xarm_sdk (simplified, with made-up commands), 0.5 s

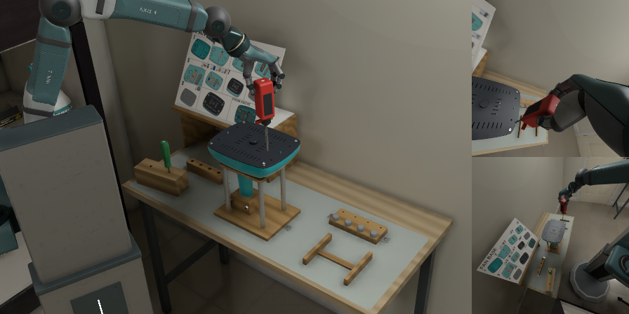R -57 -564 515, -6 1 -100, -15 -99 0, 37, tips 17 22 125, 21 73 126, 4 75 126. Base. Camera -1278 78 1194, 77 -34 -54, -45 -89 -7
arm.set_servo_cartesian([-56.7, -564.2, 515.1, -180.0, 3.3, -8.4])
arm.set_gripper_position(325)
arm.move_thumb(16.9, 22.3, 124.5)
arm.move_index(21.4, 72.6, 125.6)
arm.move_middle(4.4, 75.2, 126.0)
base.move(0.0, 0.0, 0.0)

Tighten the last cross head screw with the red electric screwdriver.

arm.set_servo_cartesian([-65.3, -547.9, 490.8, -179.5, 2.8, -10.0])
arm.set_gripper_position(197)
arm.move_thumb(19.9, 55.2, 113.5)
arm.move_index(20.0, 51.5, 119.3)
arm.move_middle(4.6, 64.4, 123.0)
